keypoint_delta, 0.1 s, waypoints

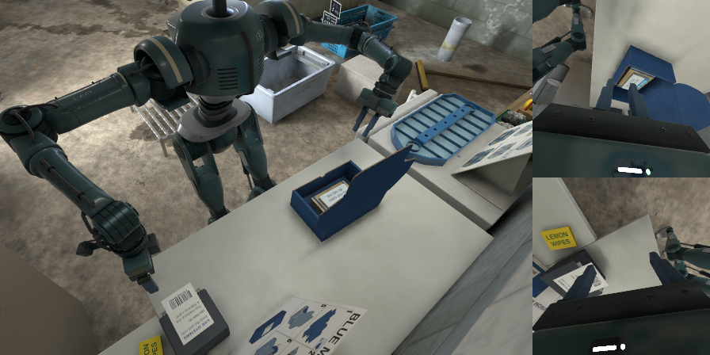R -248 678 281, 1 100 1, -42 0 91, 95. L 334 622 731, -35 87 -35, 70 -1 -71, 26. Base. Camera 802, 3 77 64, 100 -4 0

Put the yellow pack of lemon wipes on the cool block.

R457502441497500498499500499 L500500500 B500500500
